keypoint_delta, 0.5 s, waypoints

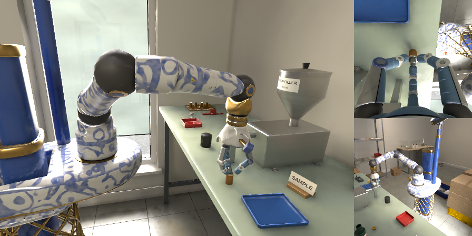R 174 341 565, -1 100 1, -92 -1 39, 21, tips 0 -20 145, 15 9 145, -15 9 145. Base. Camera 396, 1 30 95, 100 -2 0

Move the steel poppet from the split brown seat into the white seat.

R500500500504501498496501501t500500501i501501502m498501502 B500500500
